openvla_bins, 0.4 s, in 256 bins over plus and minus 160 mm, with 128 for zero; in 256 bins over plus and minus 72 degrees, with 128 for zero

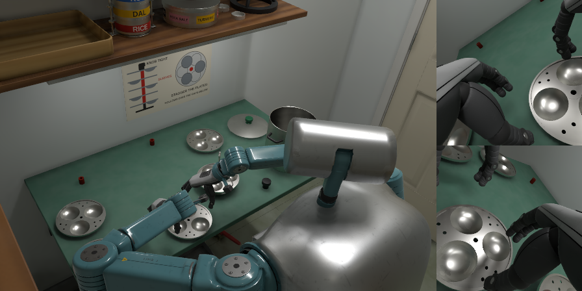R -66 191 1329, -10 83 54, -95 -23 18, 70, tips 15 4 125, 21 89 125, 4 89 125. L -160 244 1238, 4 71 71, 75 44 -49, 70, tips 15 -4 124, 21 -89 125, 4 -89 125. Base. Camera 1042, 6 -78 -62

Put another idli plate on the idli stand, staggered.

140 108 145 122 147 144 188 128 128 128 128 128 128 128 128 128 128 128 128 128 128 128 184 128 128 128 128 128 128 128 128 128 128 128 128
